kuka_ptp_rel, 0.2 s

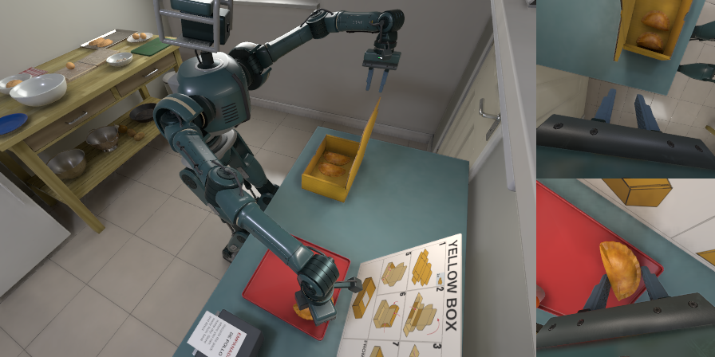R joints 90 32 -113 18 -67 84 -61, 603 -474 34, -1 2 -100, 70 -71 -2, 54. L joints 118 39 -105 67 -64 97 -60, 548 259 250, 1 -14 -99, -100 -2 -1, 34. Torso joints 371. Base. Camera 649 -699 755, -36 58 -73, 89 46 -7

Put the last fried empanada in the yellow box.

R: PTP_REL {A1 4.82, A2 4.40, A3 -1.03, A4 11.48, A5 -1.56, A6 0.07, A7 7.94}
R: GRIP(53.1)
